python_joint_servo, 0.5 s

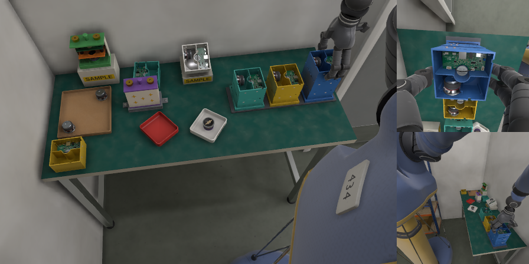R joints 66 129 -113 124 -46 -9 -35, 75 -747 162, 1 0 -100, -39 92 -1, 98, tips 0 -63 177, 15 58 178, -15 58 178. Torso joints 893. Base. Camera 286 126 980, 15 -50 -85, -96 -27 -1
arm.servo_j([1.146, 2.249, -1.968, 2.156, -0.796, -0.152, -0.610])
arm.gripper.move(0.098)
arm.move_thumb(0.000, -0.063, 0.177)
arm.move_index(0.015, 0.058, 0.178)
arm.move_middle(-0.015, 0.058, 0.178)
torso.move(0.893)
base.move(0.000, 0.000, 0.000)

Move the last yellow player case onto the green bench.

arm.servo_j([1.120, 2.298, -1.878, 2.195, -0.855, -0.116, -0.592])
arm.gripper.move(0.113)
arm.move_thumb(0.000, -0.069, 0.177)
arm.move_index(0.015, 0.067, 0.178)
arm.move_middle(-0.015, 0.067, 0.178)
torso.move(0.892)
